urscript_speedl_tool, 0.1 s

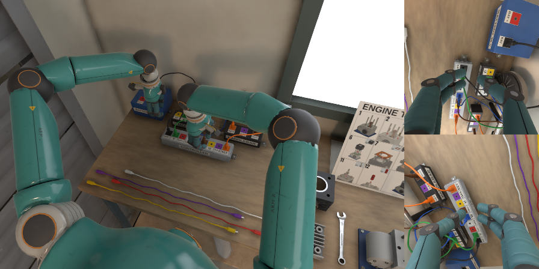R -6 721 539, 14 98 13, -63 19 -75, 20, tips 0 -19 145, 12 18 146, -12 18 147. L -172 717 681, 3 99 13, 20 -14 97, 20, tips 0 19 145, 12 -18 147, -12 -18 146. Base. Camera 1685, -2 79 61, 100 2 0

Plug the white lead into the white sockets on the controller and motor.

speedl(in_tool([0.174, 0.014, 0.018, -0.06, 0.50, -0.47]), a=5) # right
rq_move(214) # right
set_thumb([0.000, 0.000, 0.000]) # right
set_index([0.000, 0.000, 0.000]) # right
set_middle([0.000, 0.000, 0.000]) # right
speedl(in_tool([0.061, -0.114, -0.011, 0.22, 0.55, 0.27]), a=5) # left
rq_move(215) # left
set_thumb([0.000, 0.000, 0.000]) # left
set_index([0.000, 0.000, 0.000]) # left
set_middle([0.000, 0.000, 0.000]) # left
set_base([0.000, 0.000, 0.00])
